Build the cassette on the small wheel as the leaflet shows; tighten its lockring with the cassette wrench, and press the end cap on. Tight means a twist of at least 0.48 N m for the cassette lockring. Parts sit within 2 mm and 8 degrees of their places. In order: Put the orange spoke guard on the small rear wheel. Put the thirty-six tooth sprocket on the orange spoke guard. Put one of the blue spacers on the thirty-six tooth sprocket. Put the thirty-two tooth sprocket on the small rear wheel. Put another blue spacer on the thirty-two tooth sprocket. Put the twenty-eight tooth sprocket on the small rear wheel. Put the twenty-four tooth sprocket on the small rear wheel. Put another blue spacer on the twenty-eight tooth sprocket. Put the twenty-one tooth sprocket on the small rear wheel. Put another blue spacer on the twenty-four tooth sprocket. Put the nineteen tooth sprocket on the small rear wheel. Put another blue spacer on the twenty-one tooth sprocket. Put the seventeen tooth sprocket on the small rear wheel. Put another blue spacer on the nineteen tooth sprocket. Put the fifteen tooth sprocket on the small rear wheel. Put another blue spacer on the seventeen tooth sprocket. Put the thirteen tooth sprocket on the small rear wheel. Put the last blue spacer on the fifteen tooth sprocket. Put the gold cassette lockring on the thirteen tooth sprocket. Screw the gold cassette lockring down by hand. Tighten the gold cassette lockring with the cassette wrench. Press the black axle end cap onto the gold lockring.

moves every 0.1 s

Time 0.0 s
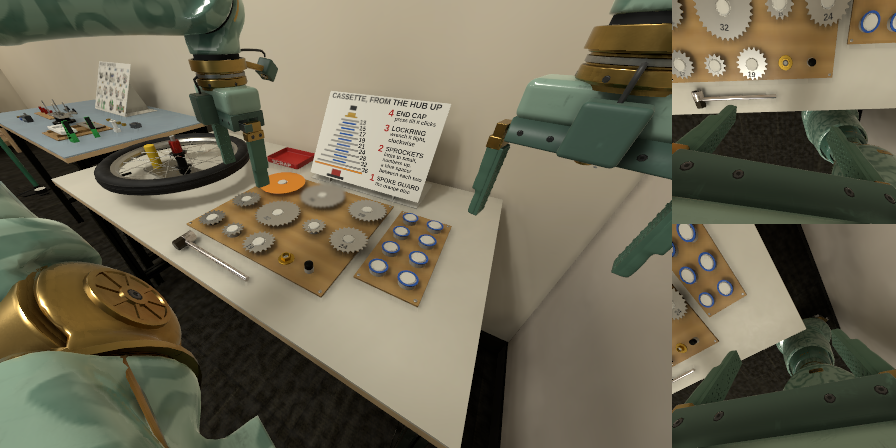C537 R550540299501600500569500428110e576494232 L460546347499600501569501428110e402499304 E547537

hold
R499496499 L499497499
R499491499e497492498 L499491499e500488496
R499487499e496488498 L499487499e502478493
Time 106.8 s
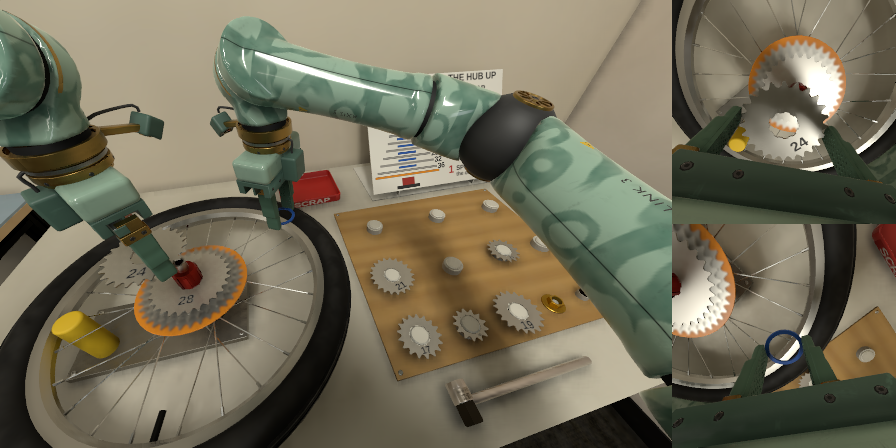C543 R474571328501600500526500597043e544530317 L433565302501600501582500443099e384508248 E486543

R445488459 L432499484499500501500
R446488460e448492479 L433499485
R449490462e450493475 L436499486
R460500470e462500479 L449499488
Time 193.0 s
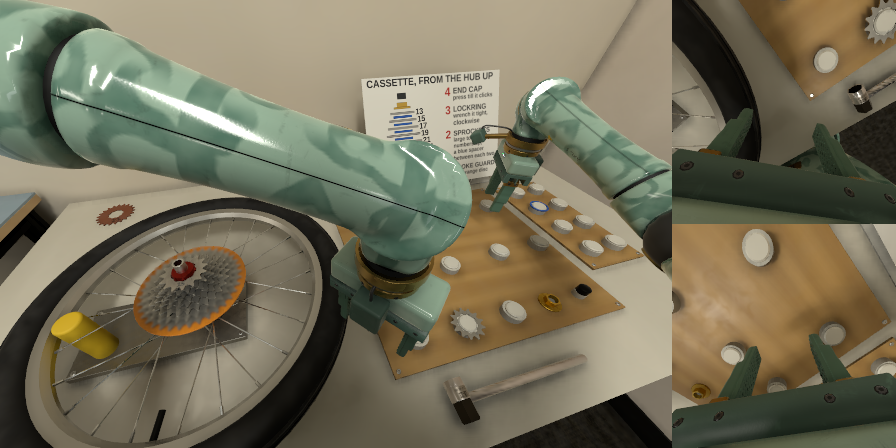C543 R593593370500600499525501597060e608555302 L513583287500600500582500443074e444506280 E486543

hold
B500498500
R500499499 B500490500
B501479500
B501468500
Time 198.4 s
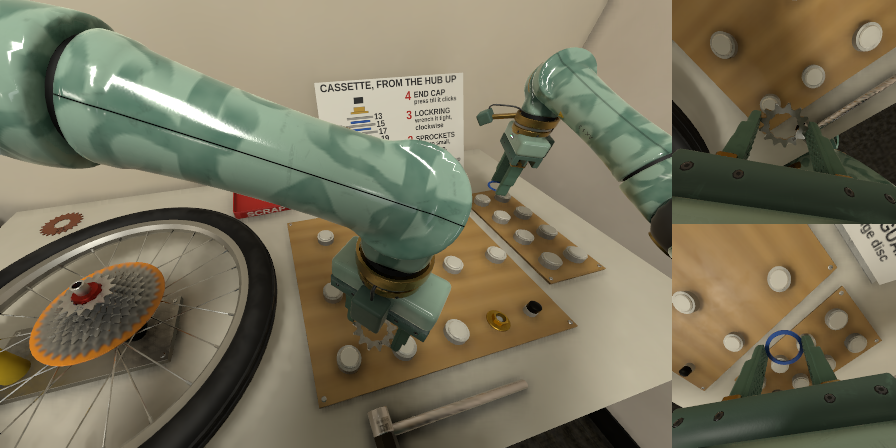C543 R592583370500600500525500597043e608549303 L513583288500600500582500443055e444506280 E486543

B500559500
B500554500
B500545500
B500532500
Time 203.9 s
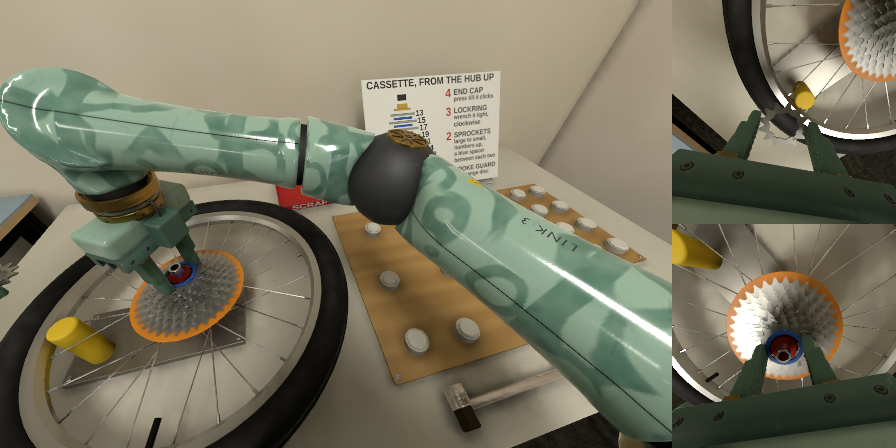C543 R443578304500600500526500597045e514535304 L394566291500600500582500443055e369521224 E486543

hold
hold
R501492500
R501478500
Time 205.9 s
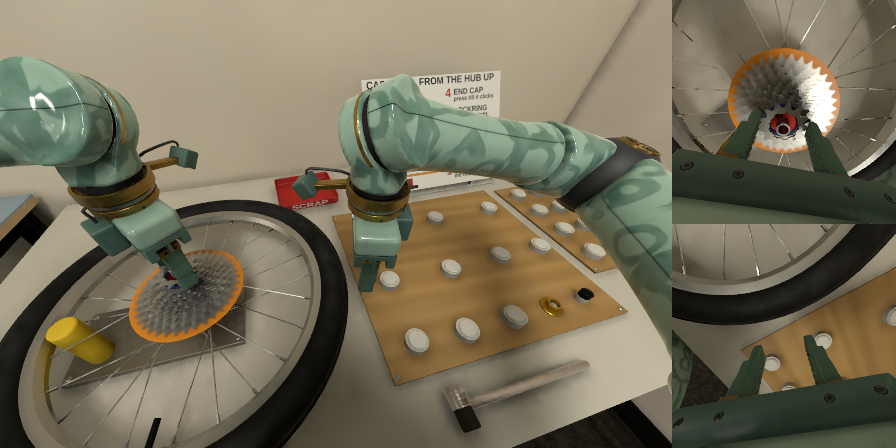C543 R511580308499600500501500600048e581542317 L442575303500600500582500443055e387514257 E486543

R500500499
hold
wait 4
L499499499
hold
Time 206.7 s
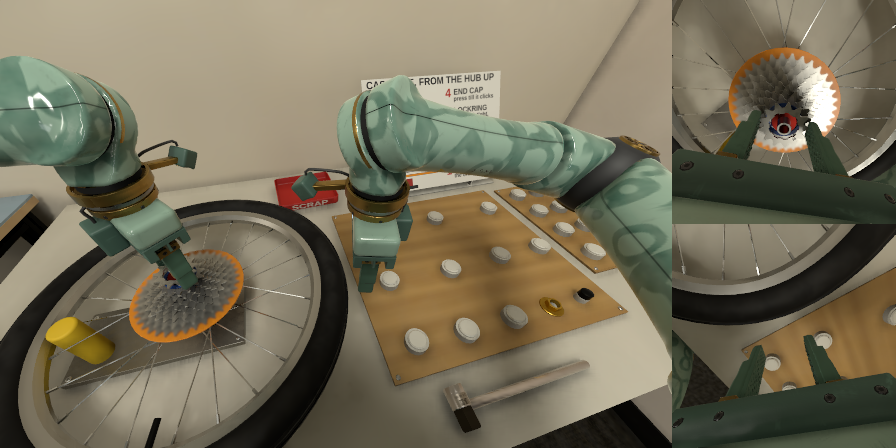C543 R511580308500600500501500600048e580542317 L441575303500600500582500443055e387514257 E486543

hold
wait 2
L501500500500501500500
L501501500
L501502499500501500500
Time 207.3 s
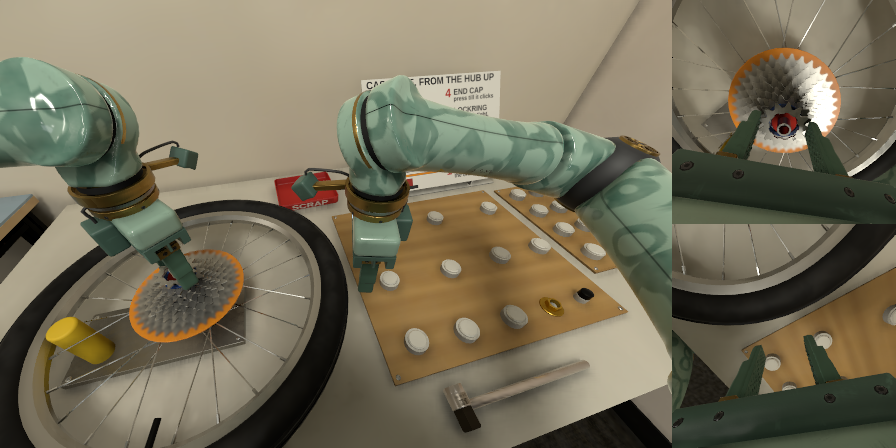C543 R511580308500600500501500600048e580542317 L442576303500600500582500443055e387514257 E486543

L500503499
L500503499
L500503499
hold
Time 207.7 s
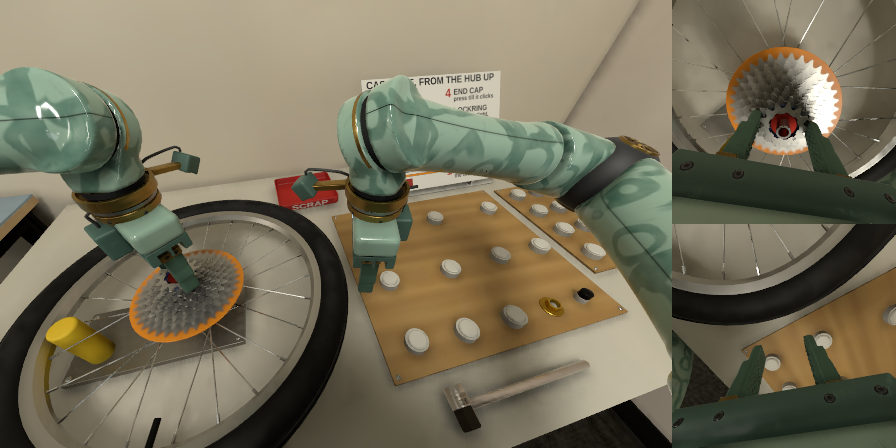C543 R511580308500600500501500600048e580542317 L442577303500600500582500442055e387515257 E486543

hold
hold
R515503500500499500500 L500500500500500500511
R531507501500498500500 L500497500
R548509501500496500500 L501484499
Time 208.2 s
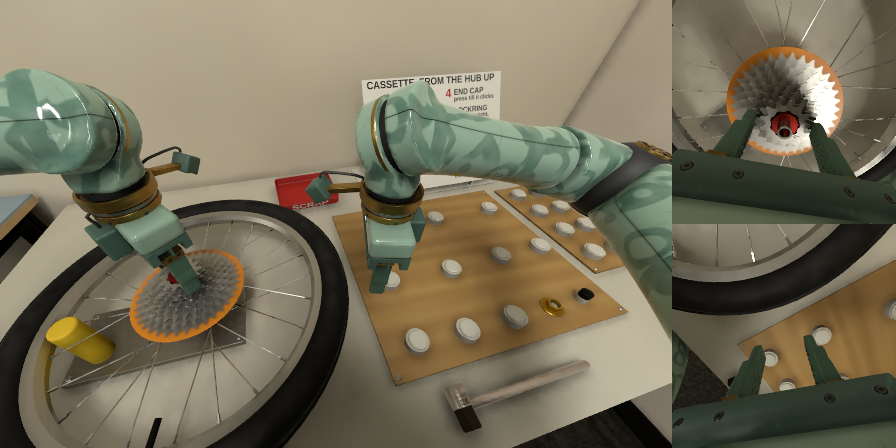C543 R517581308500600500500500600048e587543315 L442577303500600500582500442066e387515257 E486543

R558510501500495500500e556515471 L497470498500500500497
R564510501500494500500e561515461 L482468493
R565510502500494499497e560510453 L464474488500500500496
R564510502500494499500 L447484482
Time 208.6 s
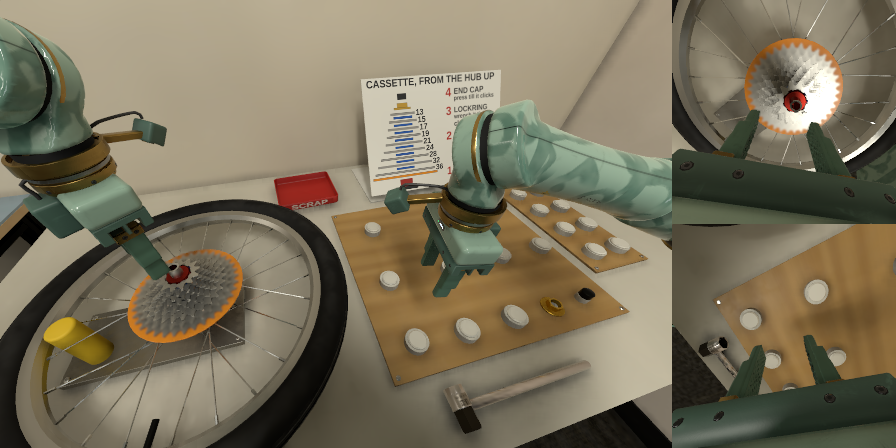C543 R542585309499600500492500600045e612548299 L434565301500600500582500442059e383510249 E486543

R564510501500495499500 L438493479500500501496
R565510502501495499500 L435497478
R566510502501494499500 L434498478499500501495
R565510502500494498500 L435498477
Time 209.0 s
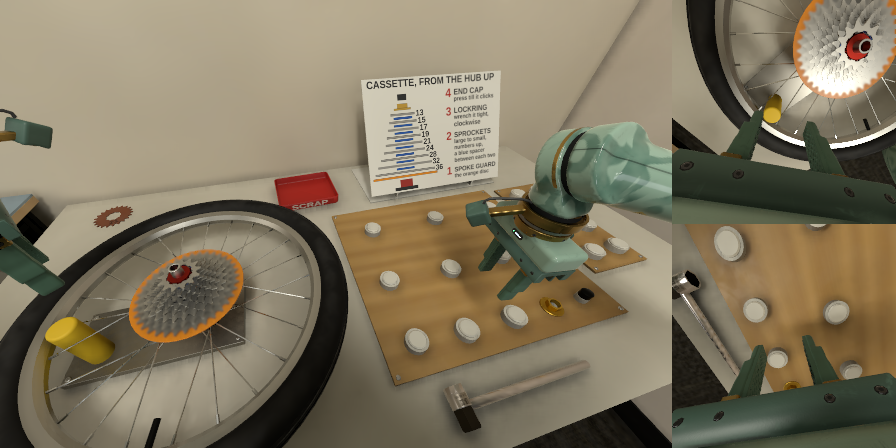C543 R569590310499600500484500599045e631543274 L408563292500600501582500442050e372517230 E486543

R564509502500494499497 L438498478
R563509503501495499500e510472451 L450499483
R560509503501495499500e506480459 L464499488
R547507502501496499500e502490474 L481500494
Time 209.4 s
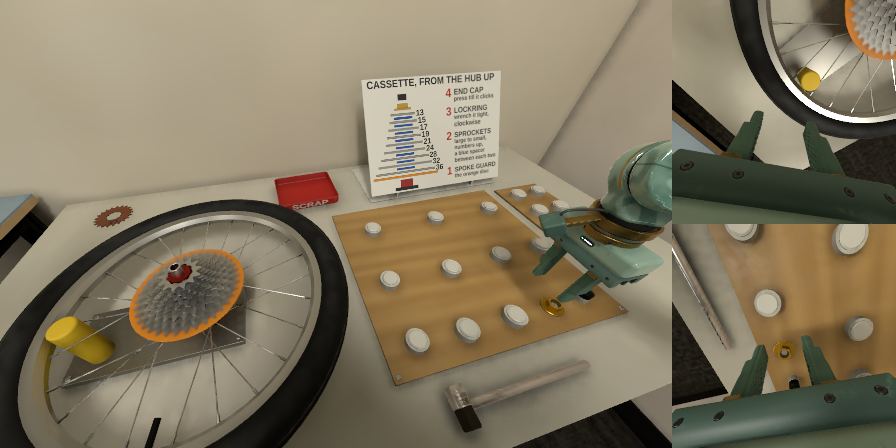C543 R595594311500600500477500597042e637531253 L387562284500600500581500442050e368524217 E486543

R532505500500497499500 L493500498
R516502500
R505500500500499500500
hold
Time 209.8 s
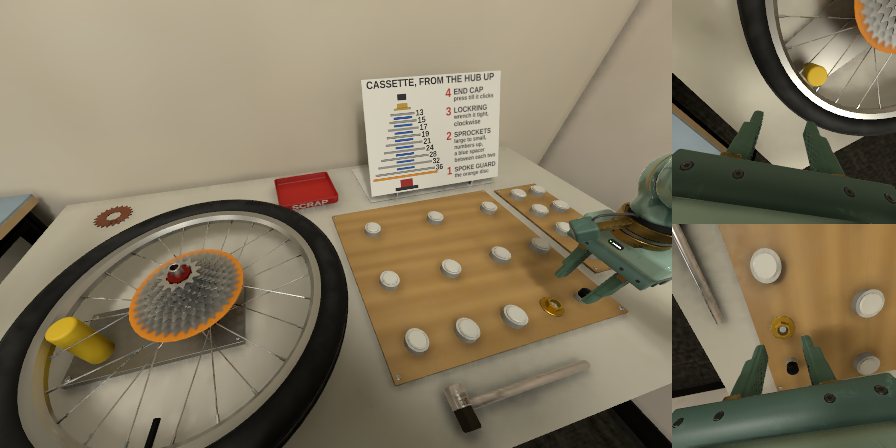C543 R604595312500600500474500596042e637529249 L386563283500600500582500442050e367524216 E486543

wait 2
R500500500
hold
R500501500
hold
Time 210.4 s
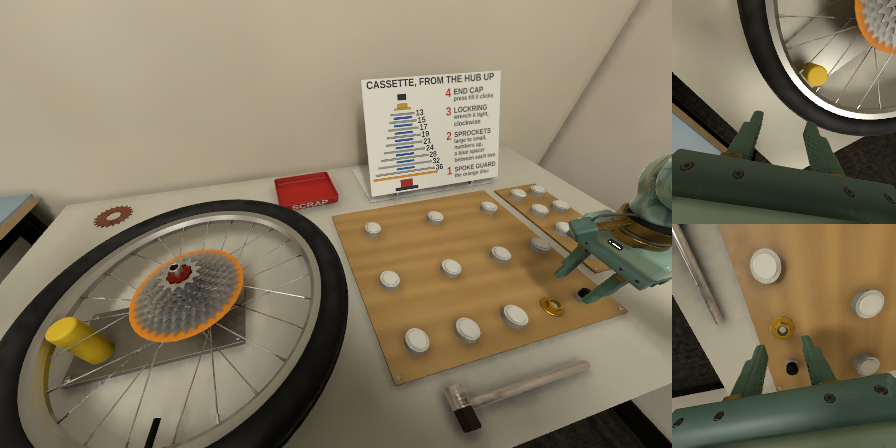C543 R604596312500600500474500596042e637530249 L386563283500600500582500442050e367524216 E486543

hold
hold
R499511499500501500493
R499523498500501500489
R499526498
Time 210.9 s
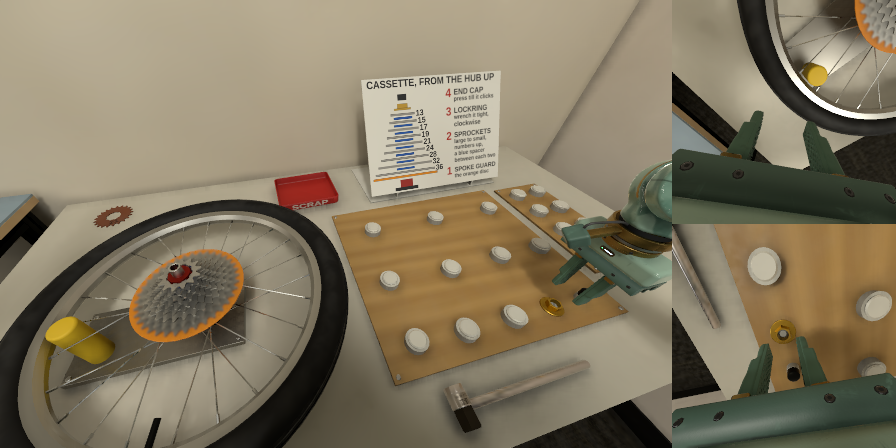C543 R604599312500600499474501597031e637530250 L386563284500600500582500442050e367524216 E486543

R500523498501501500500
R500518499
R500514500
R500510500
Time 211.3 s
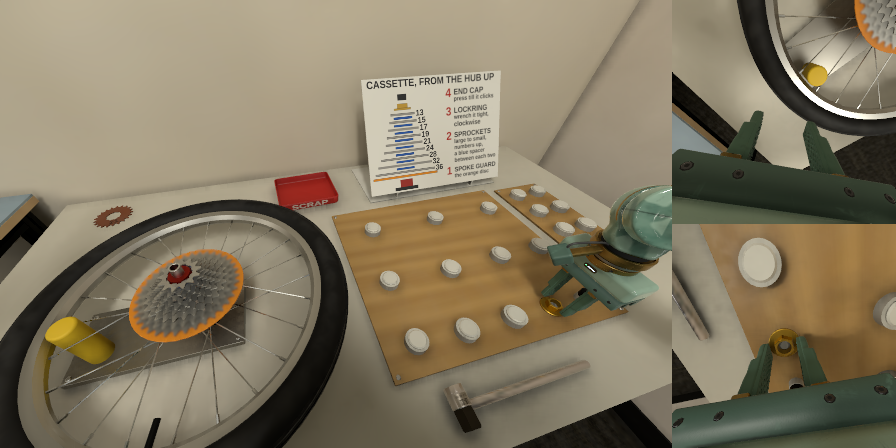C543 R604609311500600500475500597031e637531251 L386563283500600500582500442050e367524216 E486543

R500507500
R500504499
hold
hold
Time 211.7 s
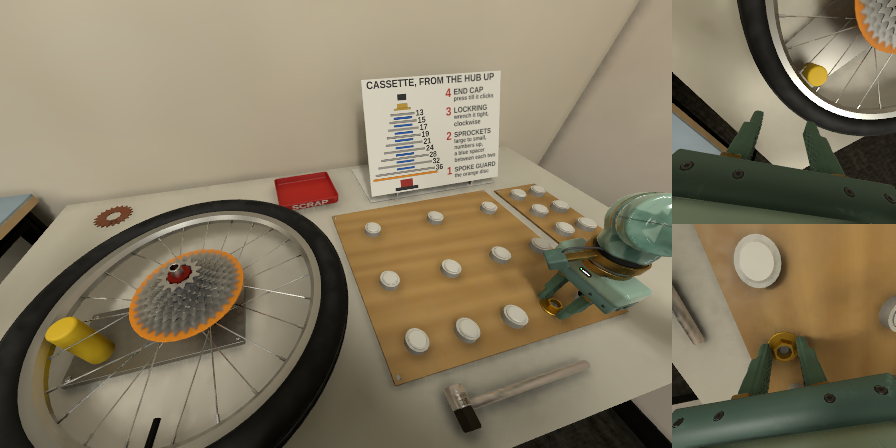C543 R604611311500600500475500597031e637532252 L386563283500600500582500442050e367524216 E486543

R500500500500500500484
hold
hold
hold
R500499499500500500492
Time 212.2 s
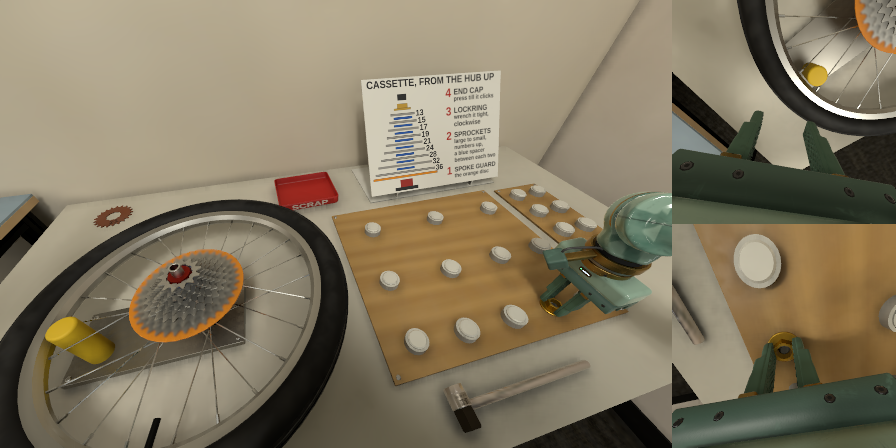C543 R604611311500600500475500597021e637532252 L386563283500600500582500442050e367524216 E486543

R500492499
R501483500
R501470500500499500500
R500461499e500496491
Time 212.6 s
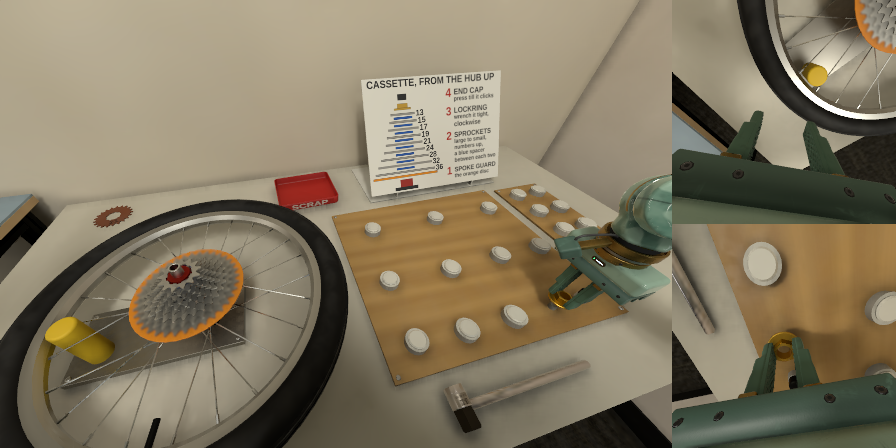C543 R604602311500600500475500597021e637530250 L386563283500600500582500442050e367524216 E486543

R500460499
R500466500500499500500
R500480500
hold
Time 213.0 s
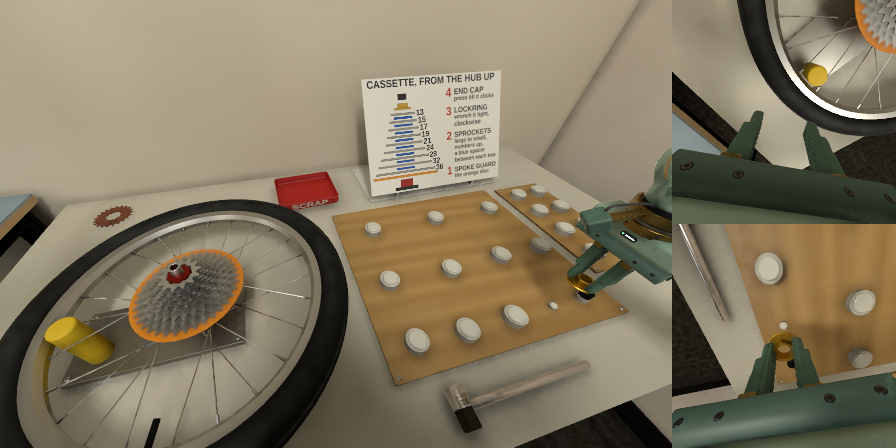C543 R604590311500600501474500596021e637528247 L386562283499600500582500442050e367524216 E486543

hold
hold
R485496499500494500500
R468492498500488500500
R451489498500481500500
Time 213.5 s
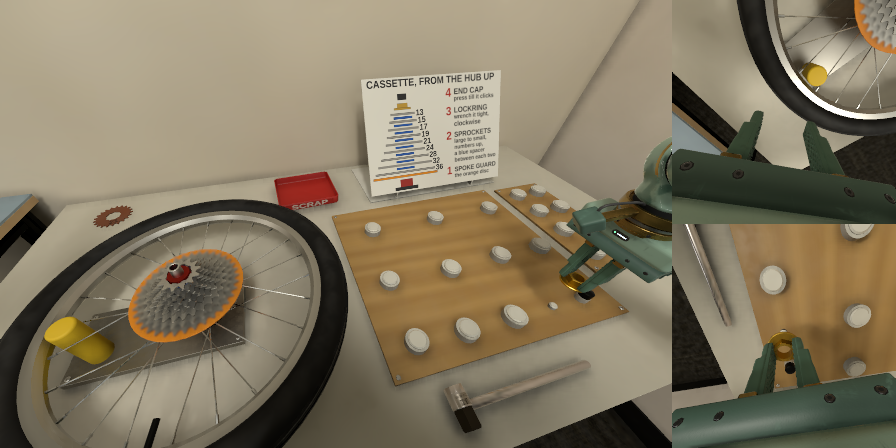C543 R597589311500600500466500594021e637529251 L386562283499600500582500442050e367524216 E486543

R440487498499477500500
R434486497499474500500
R433486497499474501500e479539567
R433485498500474501500e466534572
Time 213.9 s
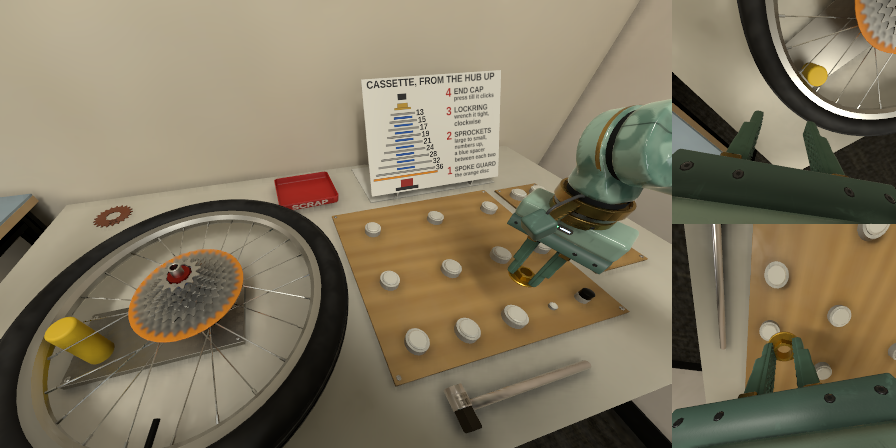C543 R575584310501600500439500579021e632542273 L386562283499600500582500442050e367524216 E486543

R432485498500473500500e456520573
R431485497500473500500e450501567
R432485497500473501500e446485558
R432485497500474501500e443480550
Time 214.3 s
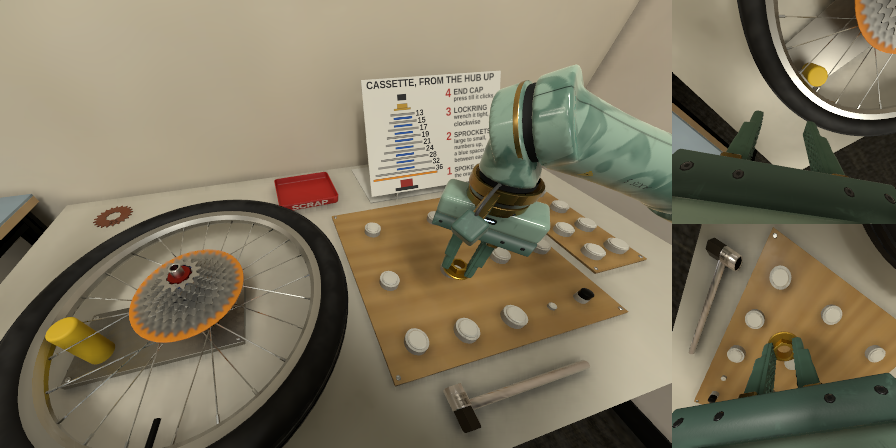C543 R543577309501600500411501545021e611544301 L386563284499600500582500442050e367524216 E486543

R433487497500474501500e438482543
R432488497500474501500
R432489497500473501500e433488528
R431489498499473502500e432490520
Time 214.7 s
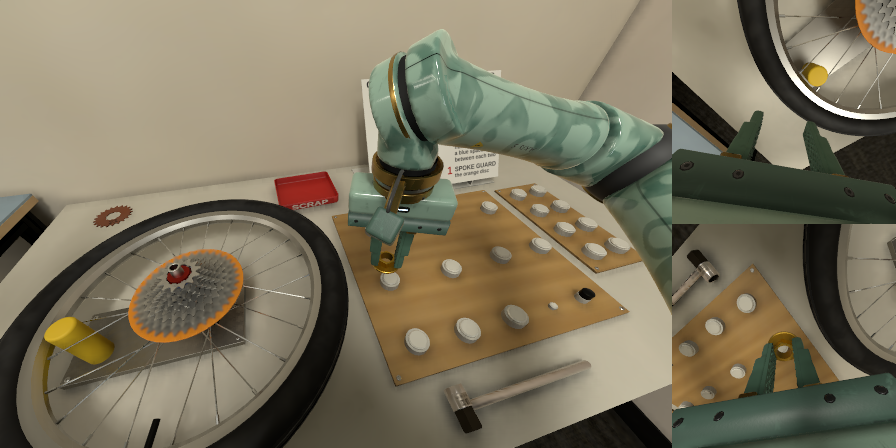C543 R515572307502600500400502509021e583536316 L386562283499600500582500442050e367524216 E486543

R431490498499473502500e431496513
R431492497500473502500e431495506
R431492497500474502500
R431493498500474502500
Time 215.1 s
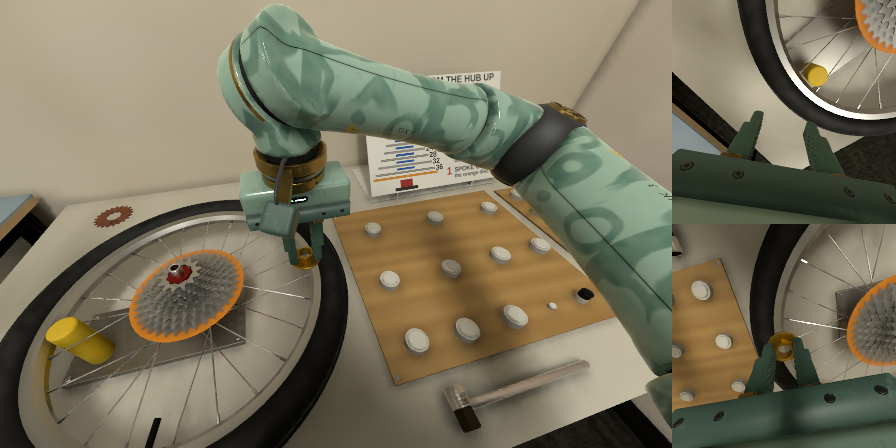C543 R489569306502600500403502474021e553533319 L386563284499600500582500442050e367524216 E486543

R431494498500473502500e434501488
R431494499500473502500e435501482
R433494499500474502500e438500476
R440498499500476502500e446500473
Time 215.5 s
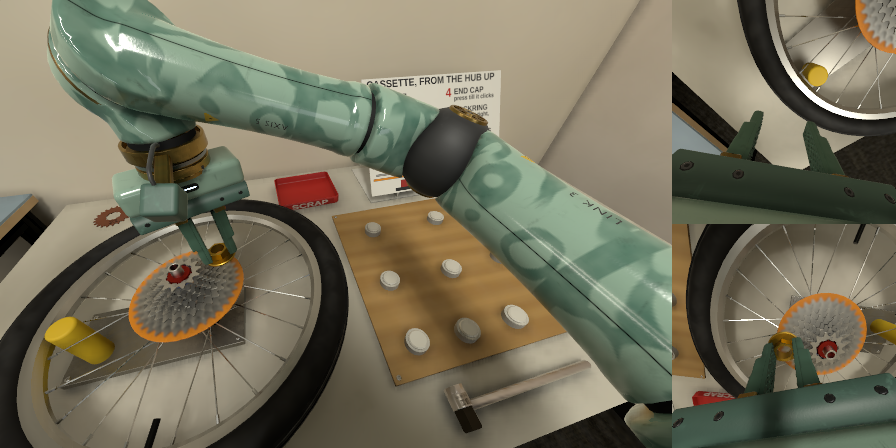C543 R457566305502600499423501436021e525532311 L386562283499600500582500442050e367524216 E486543

R451502499501479503500e455499474
R469509500501487503500e473505483
R485514501
R496512502
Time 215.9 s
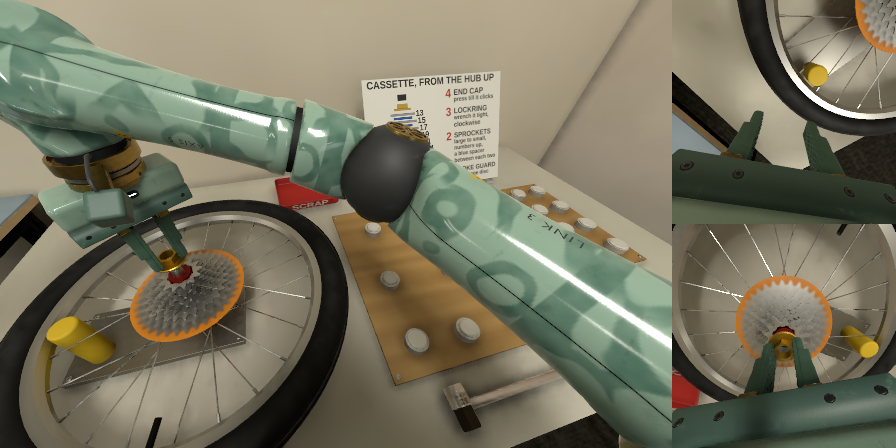C543 R443568304501600500438501422021e512534303 L386563284500600500582500442050e368524216 E486543

hold
hold
hold
hold
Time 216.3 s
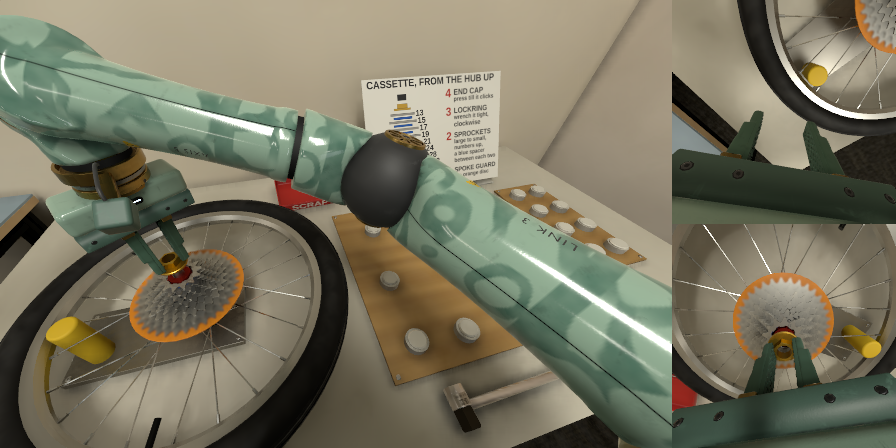C543 R443570305500600500437500422021e512535303 L386563284500600500582500442050e367524216 E486543

R500500500500499500500
R500502499500496499500
R501503499501491499500
R501504499501484500500
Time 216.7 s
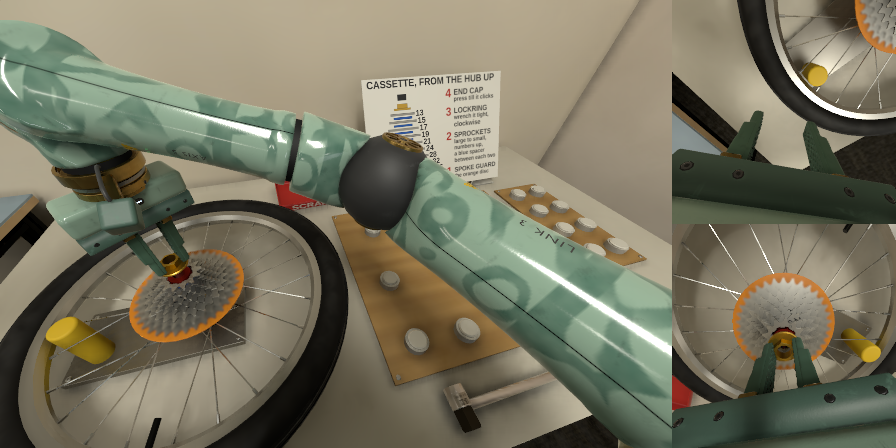C543 R443571304501600500441500419021e512536303 L386563284500600500582500442050e367524216 E486543

R501505500500477500500e500504501
R500505500500469500500e499503500
R500506500500464500500e500503500
R500503500501460500500e500501500
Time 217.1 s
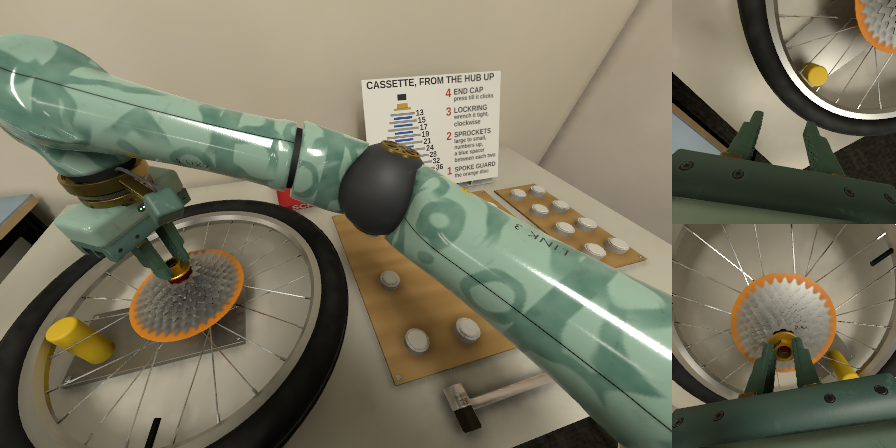C543 R443573304501600500481500402021e512538303 L386563284500600500582500442050e367524216 E486543

R501502500500458500500
R501501500500457500500
R501501500500458501500
R501501499500460501500
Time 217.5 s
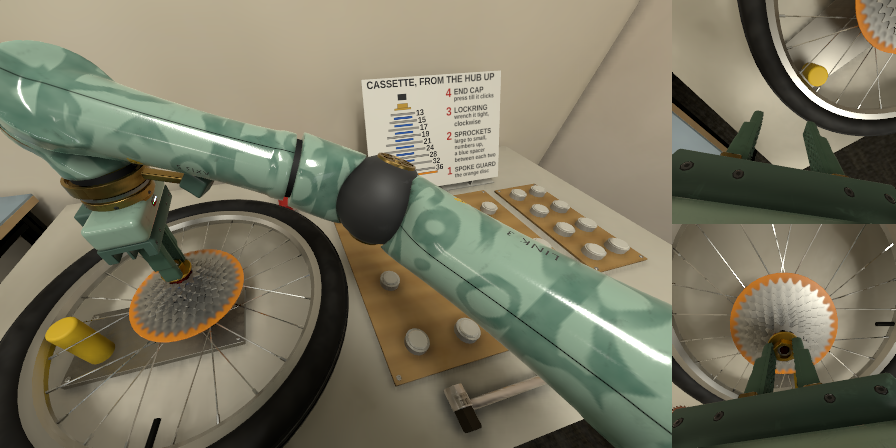C543 R443574304501600500541500409021e511541302 L386563283500600500582500442050e368524216 E486543

R501502500500463500500
R500502500500471500500
R500503499500480500500
R501503500500490500500
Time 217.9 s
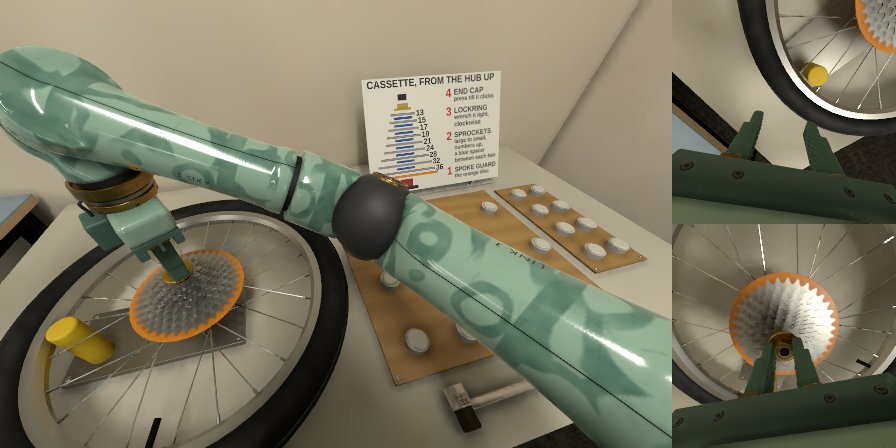C543 R443575304501600500576500435021e510546301 L386563284500600500582500442050e367524216 E486543

R501502500500496500500
R501503500
hold
hold
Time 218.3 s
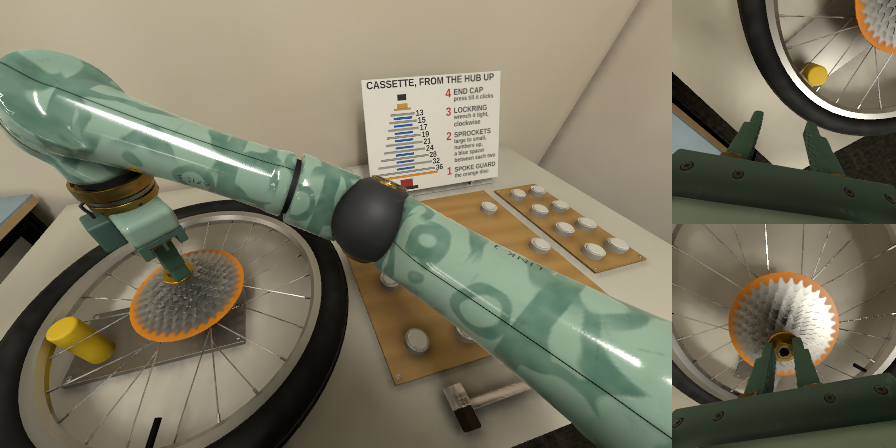C543 R443575304501600500578500438021e510546301 L386563284500600500582500442050e367524216 E486543

R500502500500525499500
R500501500500550499500
R500501500500562500500
R500501499500564499500
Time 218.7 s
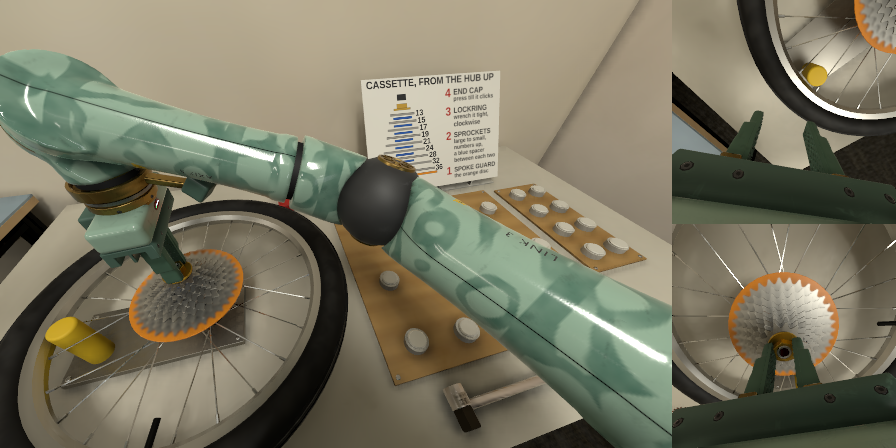C543 R443575304501600500523500403021e511541303 L386563284499600500582500442050e367524216 E486543

R500501500500563499500
R500501500500563499500
R500501500500563500500
R500501499500562500500
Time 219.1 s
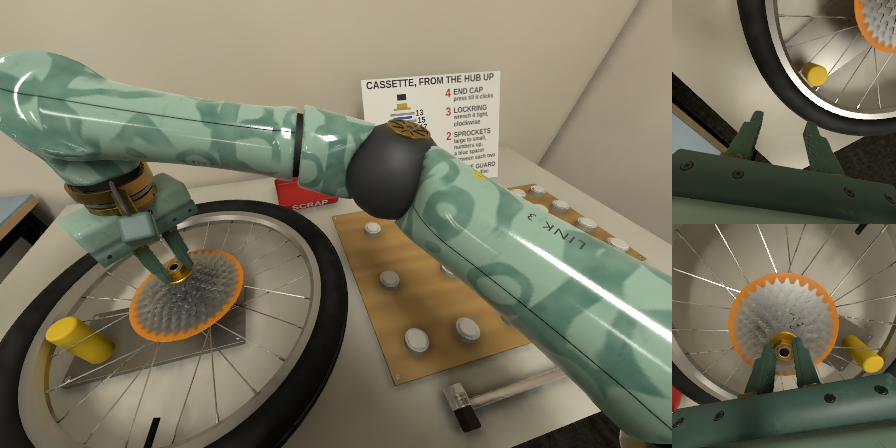C543 R443575304500600501437501422021e513533304 L386563284500600500582500442050e367524216 E486543

R500501499500562499500
R500501500499562499500
R500502500499562499500
R500502499500562499500
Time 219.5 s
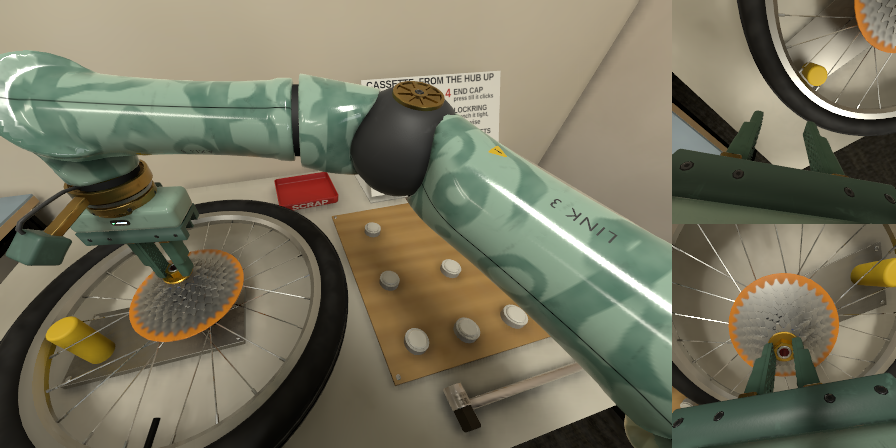C543 R443575305501600500400501501021e514525303 L386563284499600500582500442050e367524216 E486543

R500502499500562499500
R500502500500562499500
R500502499500562499500e499489495
R500502499500562500500e500495498
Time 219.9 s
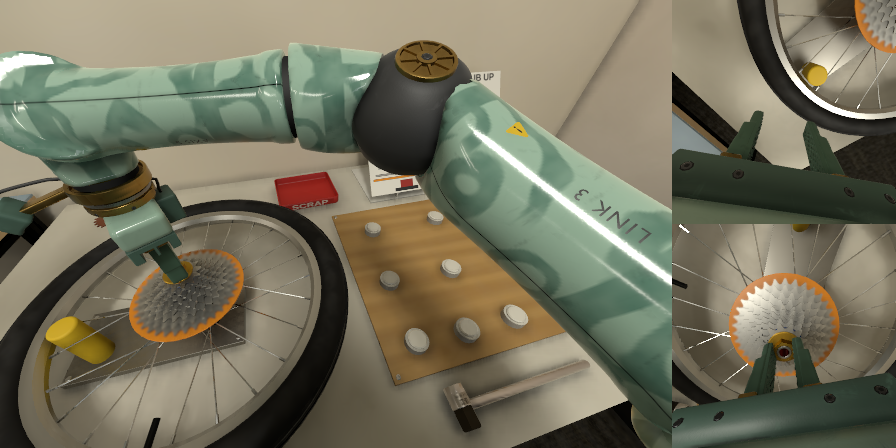C543 R443575305501600501438500579021e514518301 L386563283500600500582500442050e367524216 E486543

R500502499500562500500e501500500
R501502499499562500500e498502501
R501502499499562500500e498502501
R500502499499562500500e499501500
